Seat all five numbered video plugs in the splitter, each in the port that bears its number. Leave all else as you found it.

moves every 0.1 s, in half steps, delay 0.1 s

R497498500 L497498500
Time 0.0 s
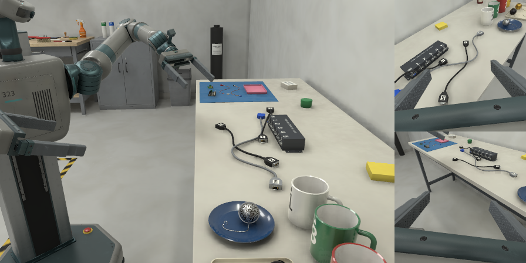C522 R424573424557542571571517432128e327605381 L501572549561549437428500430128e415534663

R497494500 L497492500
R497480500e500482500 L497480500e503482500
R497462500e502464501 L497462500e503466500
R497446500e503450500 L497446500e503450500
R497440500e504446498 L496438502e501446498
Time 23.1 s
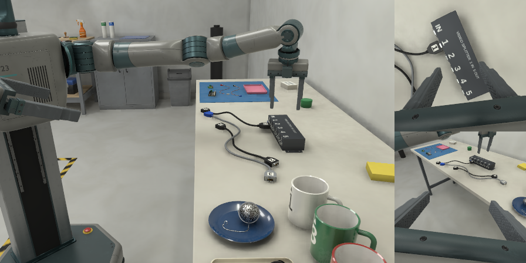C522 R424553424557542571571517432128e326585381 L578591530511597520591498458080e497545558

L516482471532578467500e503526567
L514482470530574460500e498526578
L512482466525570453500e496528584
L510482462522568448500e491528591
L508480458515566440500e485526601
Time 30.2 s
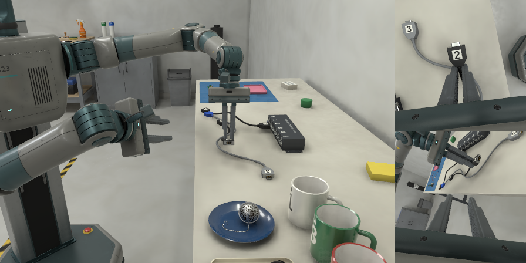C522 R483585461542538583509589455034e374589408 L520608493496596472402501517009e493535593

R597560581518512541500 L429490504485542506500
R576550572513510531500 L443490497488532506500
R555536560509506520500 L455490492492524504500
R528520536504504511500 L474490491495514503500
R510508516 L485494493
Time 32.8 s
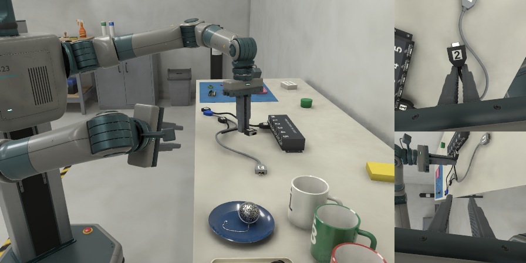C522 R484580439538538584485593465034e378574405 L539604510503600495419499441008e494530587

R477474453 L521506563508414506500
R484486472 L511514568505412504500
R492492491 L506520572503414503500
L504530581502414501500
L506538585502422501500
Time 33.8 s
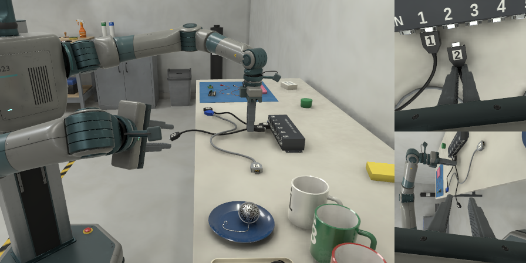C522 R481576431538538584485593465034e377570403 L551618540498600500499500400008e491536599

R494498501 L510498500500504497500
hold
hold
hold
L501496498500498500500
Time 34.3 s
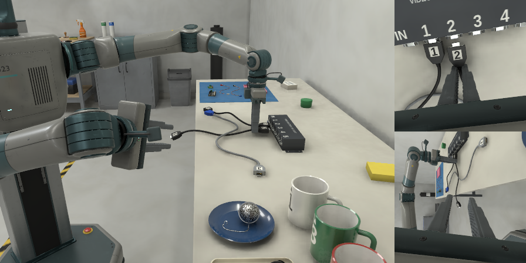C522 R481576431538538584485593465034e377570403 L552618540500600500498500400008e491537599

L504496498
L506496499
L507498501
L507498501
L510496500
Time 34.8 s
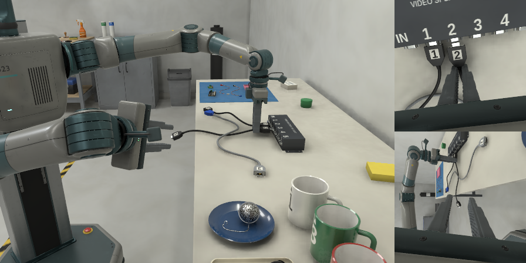C522 R481576431538538584485593465034e377570403 L554618540499600500499500400009e492537597

R497498500 L513496500
L516498500
L518498500
L520498501
L520498501
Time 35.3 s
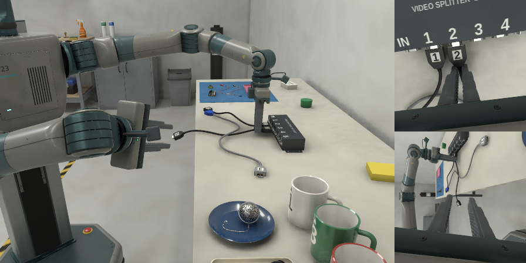C522 R480576431538538584485593465034e377570403 L556618540498600500499500400009e493537594

L517498501499500494500
L514498501
L510498500e498490499
L502498501e498492506
L494498501
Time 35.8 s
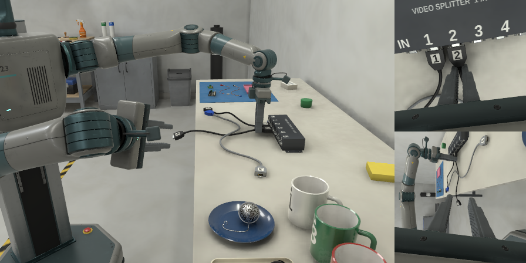C522 R481576431538538584485593465034e378570403 L556618540498600500499500400009e493536594

hold
hold
hold
L496496499500500500510
L496496499500500500508
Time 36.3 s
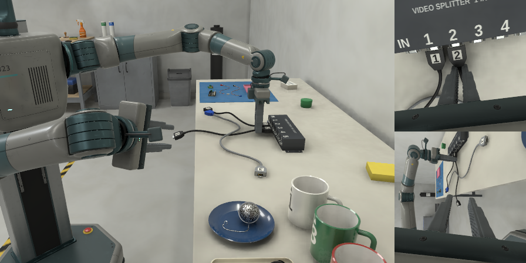C522 R481576431538538584485593465034e377570403 L556618540500600500499500400009e492536596

hold
hold
L496490502
L494460501500502500500
L489426501498510499500
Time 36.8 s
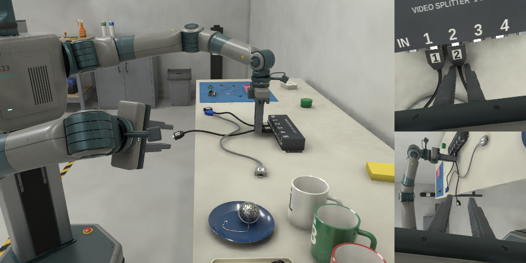C522 R481576431538538584485593465034e377570403 L555617540500600500499500400018e492535597

L466420503500536497500
L441434509499562494500
L426458509499580494500
L422474511498586496540
L421484508497588497540e475512557
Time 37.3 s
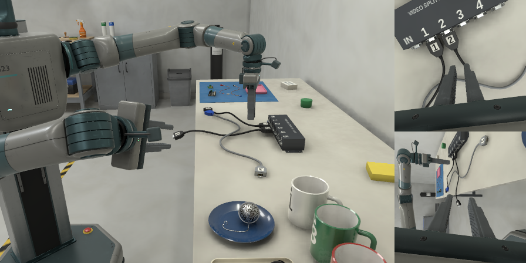C522 R481576431538538584485593465034e377570403 L544603542504600498454500411034e487534609

L420490507497588497540e474516554
L420494507497588497533e474518551
L417496507494588498500e475520547
L417498507494588501500
L417500507494588501500
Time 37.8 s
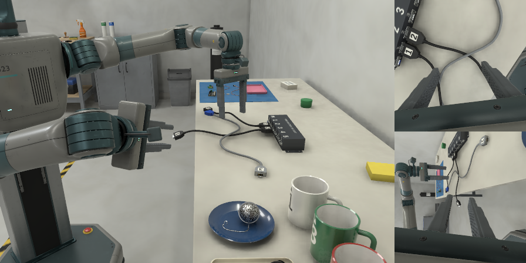C522 R481576431538538584485593465034e377570403 L528602543504600493410501456090e480538622

L417504507494588501500
L417506507494588501500
L416506509493588502500
L417508510495588503500
L417510510493588505500
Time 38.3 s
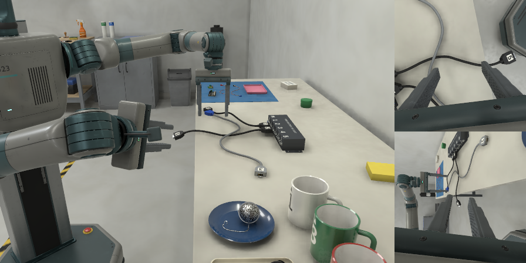C522 R481576431538538584485593465034e377570403 L509603545497599488403500525090e475545631

L417512510496588505500
L416514512495588506500
L416518512496588505500
L415524513495588506500
L417530513498586506500
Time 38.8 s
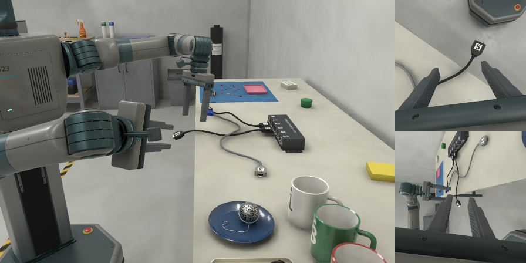C522 R481576431538538584485593465034e377570403 L491607548486599490442500582090e471548635

L429540512498574506500
L443544510499560504500
L464534507499536504500
hold
hold
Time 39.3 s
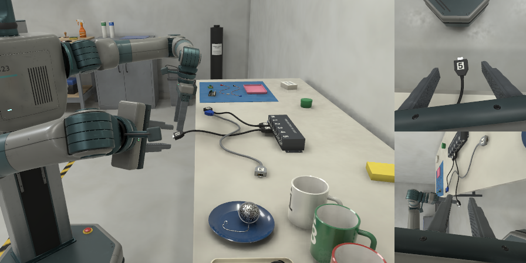C522 R481576431538538584485593465034e377570403 L478616550480598497487500599090e471549635

L497498500500500500500
hold
L497502500503500500462
L494522501517498498500
Re503496503 L492544501530494498500e551468434
L493550502531494500500
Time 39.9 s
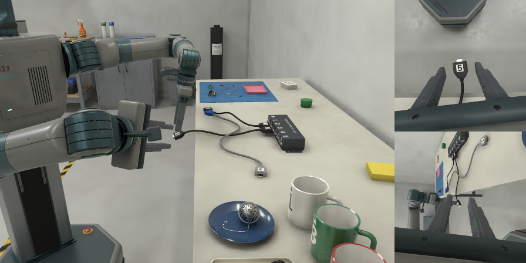C522 R481576432538538584485593465034e377570403 L477619551480598503487494599052e476547630

L499540502524494499500
L497524503
L496512502504498501460e511508486
L497502500500500500460e504510495
L497500500500500500460e503504497
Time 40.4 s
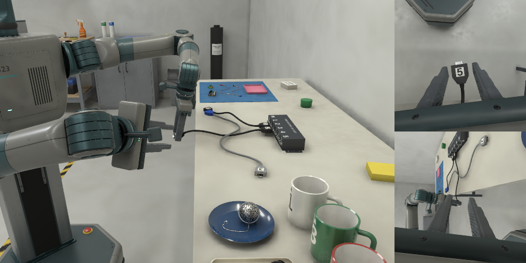C522 R481576431538538584485593465034e377570403 L477626551479596516483480597033e480545623

L498498499498500499490
L497498497500500500490
L497498500500500500490
L497498500
hold
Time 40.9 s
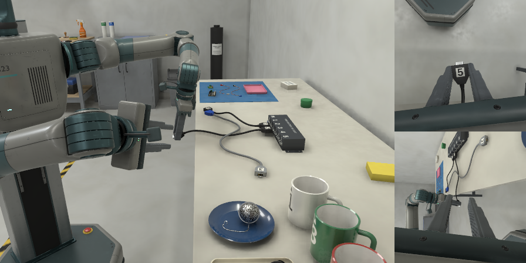C522 R481576431538538584485593465034e377570403 L477627551479597516484481597033e480545623

hold
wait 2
L504468495495486509500
L512440489492468519500
L523430475486442520500
L529440461485424516500
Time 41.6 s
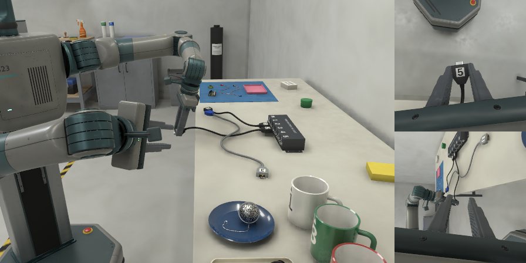C522 R481576431538538584485593465034e377570403 L479619549469595507468483593033e478545626

L535456451484412507500
L540466448486408501500
L544474446485408496500
L548480444485408493500
L552482442485406490500
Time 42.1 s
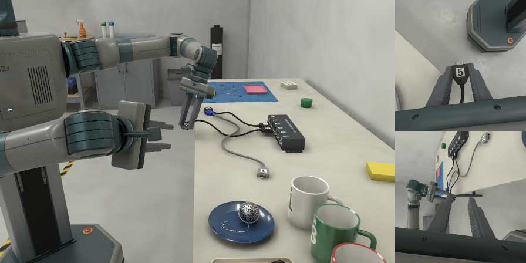C522 R481576431538538584485593465034e377570403 L490611535477593471411492544033e473548633

L555484442488406490500
L557486443489406488500
L556490447492408488500
L556490453494410488500
L558490457494410488500
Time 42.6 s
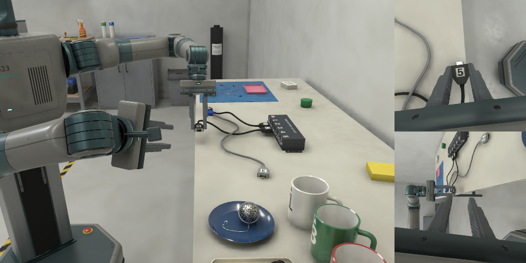C522 R481576431538538584485593465034e377570403 L503609523512591461404501473033e473548633

Re503496503 L557492461495410491500e541470446
Re508504509 L557494461495410491500
L562492462496408492500
L566494463496406492500
L575498465495406493500
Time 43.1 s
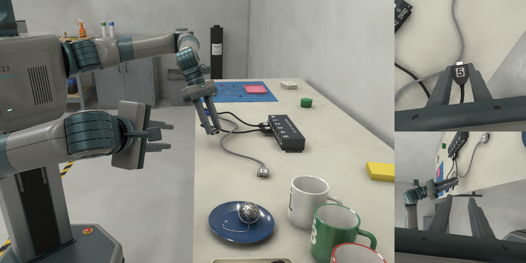C522 R481576431538538584485593465034e378571404 L516608515538589475440503420033e484540616

L583500467495406493500e555462372
L597504473495418496500
L609508477495436496500
L618516488495456496500
L621524497495474496500
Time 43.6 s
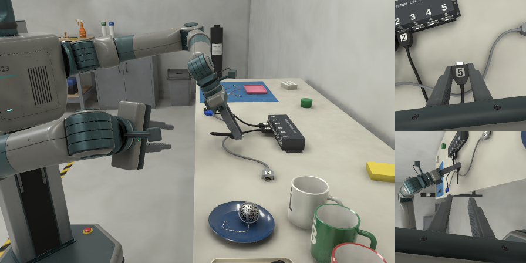C522 R481576431538538584485593465034e377571404 L539611508549587498494501400033e493535593

L613528507497486497500
L600526507
L579520505e508508468
L559516504
L535508505
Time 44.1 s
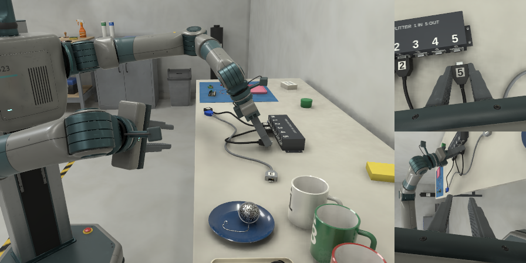C522 R481576431538538584485593465034e377571404 L562617509549587501501500400033e495538585

hold
hold
hold
hold
L500496500501500496500
L503494500501502493500
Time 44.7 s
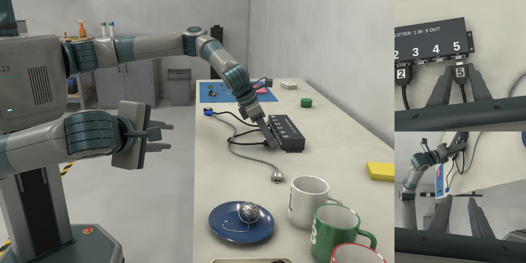C522 R481576431538538584485593465034e377571404 L563617509550587500501500400033e495538585

L506494499
L507494501
L510496500501500498500
L510496500
L513496500
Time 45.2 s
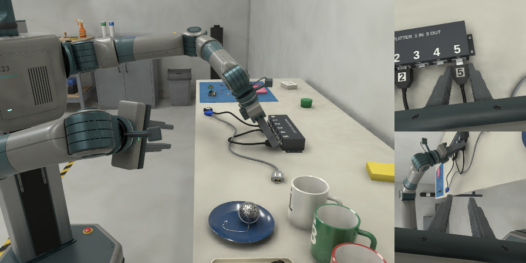C522 R481576431538538584485593465034e377571404 L565617509552586501501500400033e495538584

L516496500
L520496501
L523496500
L523496500
hold
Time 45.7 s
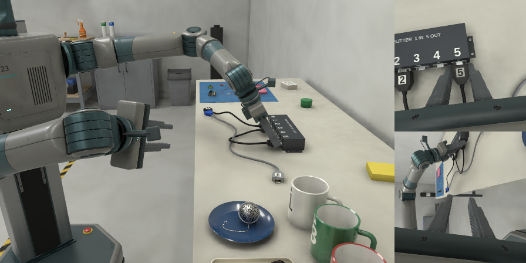C522 R480576431538538584485593465034e378571404 L567617509550587501501501400033e495538583

L516496500
L510496500
L503496500
R497498500 L497496500
L494496501
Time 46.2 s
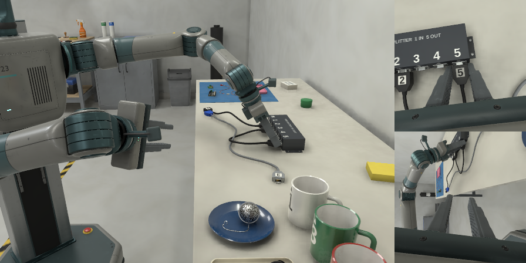C522 R481576431538538584485593465034e378571404 L567617509551586501501501400033e495538583

hold
R494496501
L497496500
hold
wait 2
L496496499
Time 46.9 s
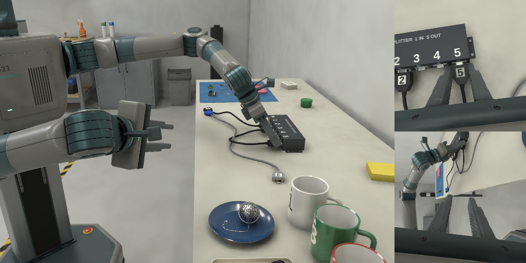C522 R481576431538538584485593465034e377571403 L567617509552585501501500400033e495538584

hold
hold
L493494499
hold
R494498501
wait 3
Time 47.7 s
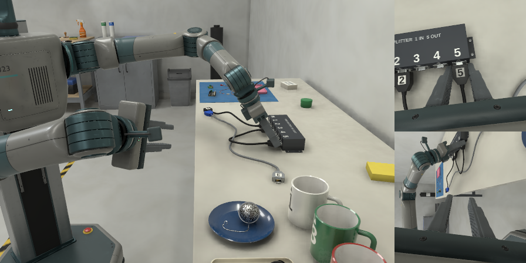C522 R481576431538538584485593465034e377571403 L567617509553585501501500400033e495538584

L497496500500500500500
hold
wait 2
L496496499500500500511
hold
hold
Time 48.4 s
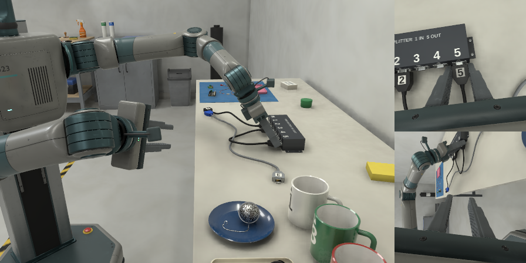C522 R481576431538538584485593465034e377571404 L566617509552585501501500400044e495538584

hold
L493484502
L479450504500502500500
L462420515499506502500
L445410543499514507500
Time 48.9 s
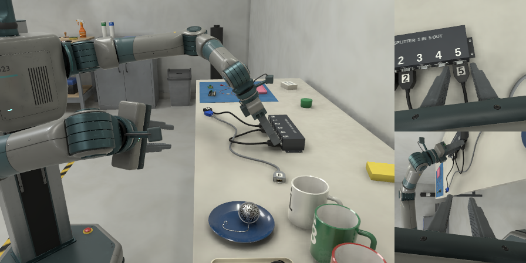C522 R481576431538538584485593465034e377571404 L562608511552586499498500400044e494536587

L435418576501522511500
L432434599502528517500
L430450611503530518536e451510620
L431460617503532518500e445520618
L430470618505534519500
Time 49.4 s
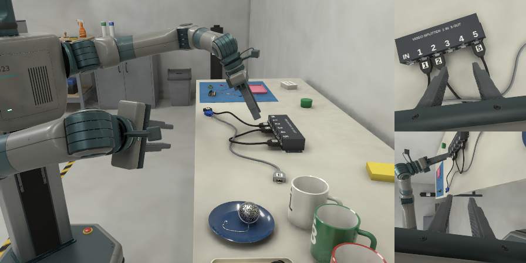C522 R481576431538538584485593465034e377571404 L549596531542590491479500402080e484537615

L430476621506534521500
L430484624506534521500
L432490625508534519500
L432496628509536520500
L432504628510536519500e441550560
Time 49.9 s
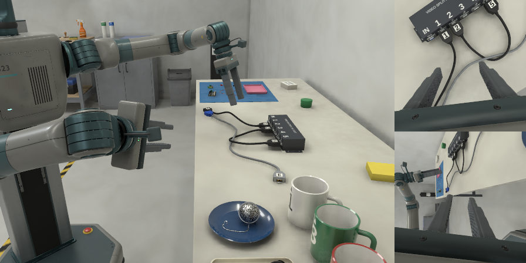C522 R481576431538538584485593465034e377571404 L533593563523596487450500413080e470547637

L434510629510536519500e442554556
L434516629512534517500e441556550
L434522629515534517500e445550543
L435530628516534515500e438538545
L438538627516534515500e435526545
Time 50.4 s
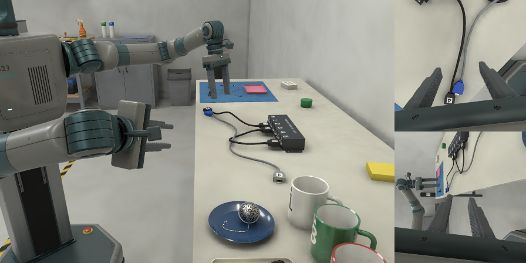C522 R481576431538538584485593465034e377571404 L519598592508599491428500430080e455560649

L440546624514532514500e436522541
L446554614514530511500e434516539
L458560590511524509500e445498533
L469554560509516505500e459482526
L482532532506508502500
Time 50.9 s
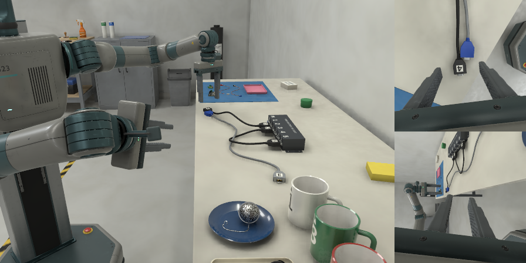C522 R481576431538538584485593465034e378571404 L510609612500600499417499445080e441562659

hold
L497500503
hold
hold
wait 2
L498498499
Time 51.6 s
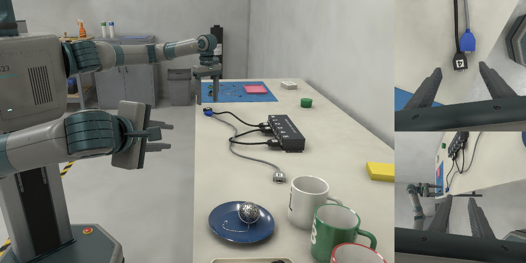C522 R481576431538538584485593465034e378571404 L509611613500600500416500446080e439561659

L500498500
hold
hold
hold
L497522497500500500465e502482501
L495546496e497482503
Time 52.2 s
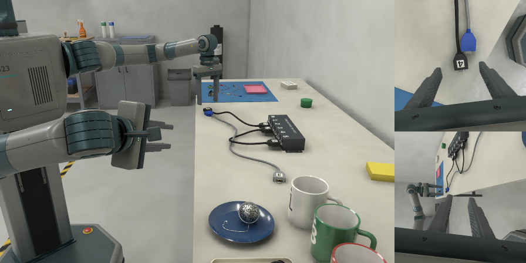C522 R481576431538538584485593465034e378571404 L510614613500600500416500446053e439561659

L495552496e497484503
L496540499e500496500
L497524500
L497512500
hold
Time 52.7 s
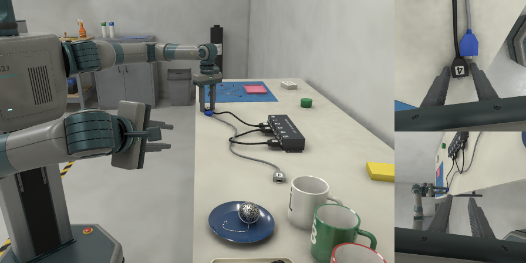C522 R481576431538538584485593465034e378571404 L509621613500600500416500446045e438559660

hold
hold
L497498500500500500460
L497498500500500500460
L497498500500500500460
L498498499500500500490
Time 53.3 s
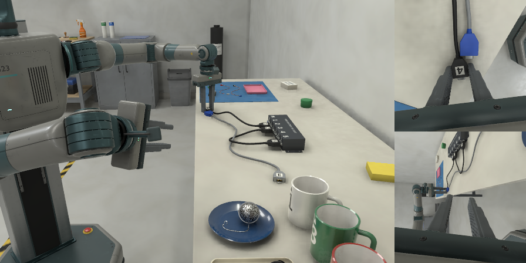C522 R481576431538538584485593465034e378571404 L509621613500600500416500446033e438559660

L498498499500500500490
L498498499500500500490
L497498500
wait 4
R500502518500502500500 L493464489500498500500
R504508537500504500500 L487432474500492500500
R507514555501506498500 L467424445500474500500e522494489
R509516562501506498500 L446440417499454502500e527496486
